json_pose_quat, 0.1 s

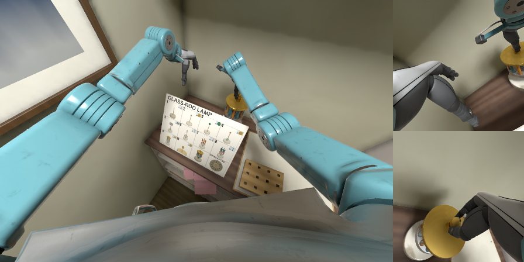R 599 -304 251, 0 1 -100, 34 -94 -1, 10, tips 15 28 124, 16 63 125, 7 44 65. L 656 -57 356, 10 -11 -99, -80 58 -15, 96, tips 15 12 123, 21 -106 124, 4 -106 125. Base. Camera 99 -9 702, 57 -8 -82, -14 -99 0
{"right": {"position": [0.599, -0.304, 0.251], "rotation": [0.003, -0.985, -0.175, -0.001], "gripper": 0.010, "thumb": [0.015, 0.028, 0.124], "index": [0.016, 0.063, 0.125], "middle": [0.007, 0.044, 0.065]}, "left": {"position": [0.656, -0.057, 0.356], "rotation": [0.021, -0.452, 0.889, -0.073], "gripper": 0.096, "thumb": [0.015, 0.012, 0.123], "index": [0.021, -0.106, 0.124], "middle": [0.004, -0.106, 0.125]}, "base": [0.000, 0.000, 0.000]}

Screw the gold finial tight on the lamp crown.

{"right": {"position": [0.599, -0.304, 0.252], "rotation": [0.000, -1.000, -0.021, -0.001], "gripper": 0.000, "thumb": [0.017, 0.046, 0.119], "index": [0.018, 0.046, 0.119], "middle": [0.007, 0.044, 0.064]}, "left": {"position": [0.655, -0.057, 0.356]}}
